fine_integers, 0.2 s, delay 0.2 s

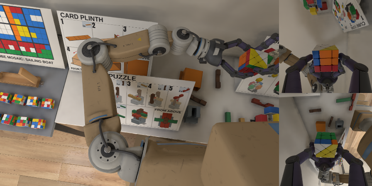R 404 -79 1188, 0 42 -91, -100 0 0, 54, tips 0 -36 146, 0 35 147. L 403 -65 1162, -1 -100 -9, 100 -1 1, 69, tips 0 44 146, 0 -42 147. Base. Camera 52 216 1691, 29 6 -95, 25 -97 1
40370,-7859,118810,-19766,19824,4393,5436,0,-3559,14649,0,3537,14690,40274,-6459,116212,12849,12682,-11664,6908,0,4354,14643,0,-4215,14683,0,0,0

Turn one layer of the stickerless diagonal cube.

40370,-7883,118831,-19770,19827,4391,3921,0,-3398,14629,0,3273,14666,40221,-6906,116189,12782,12596,-11683,6036,0,4163,14642,0,-3733,14685,15,-7,0
